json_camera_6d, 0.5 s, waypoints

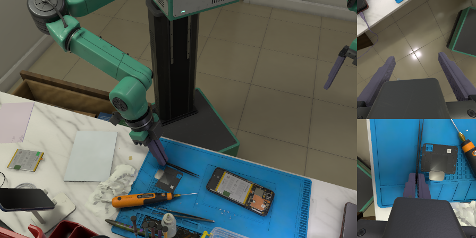R -44 111 904, 33 72 60, -45 68 -57, 4. L 416 -64 820, -10 71 70, -72 -54 44, 80. Camera 786, 0 -64 -77
{"right": {"position": [-0.044, 0.111, 0.904], "rotation": [0.828, 0.083, -0.555, -0.452, 0.684, -0.573], "gripper": 0.004}, "left": {"position": [0.416, -0.064, 0.820], "rotation": [-0.684, 0.460, -0.566, -0.722, -0.538, 0.436], "gripper": 0.080}}

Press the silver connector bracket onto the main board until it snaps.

{"right": {"position": [-0.043, 0.111, 0.904], "rotation": [0.828, 0.084, -0.555, -0.453, 0.683, -0.573], "gripper": 0.019}, "left": {"position": [0.417, -0.064, 0.820], "rotation": [-0.684, 0.460, -0.566, -0.722, -0.538, 0.435], "gripper": 0.080}}
